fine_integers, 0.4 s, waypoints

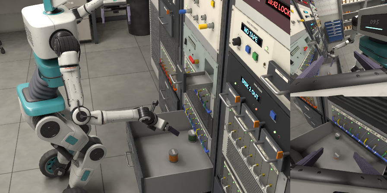R 482 -359 263, 62 26 -73, 39 -92 0, 128. L 410 61 738, -33 -86 -38, -93 37 -2, 128. Camera -289 -1766 1471, 36 77 -53, 90 -44 -4
48191,-35932,26316,-27424,-5622,-10729,12800,40979,6105,73783,11424,-17015,7888,12800

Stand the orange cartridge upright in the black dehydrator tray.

48143,-35977,20710,-27427,-5622,-10722,12800,40979,6096,68277,11429,-17013,7879,12800
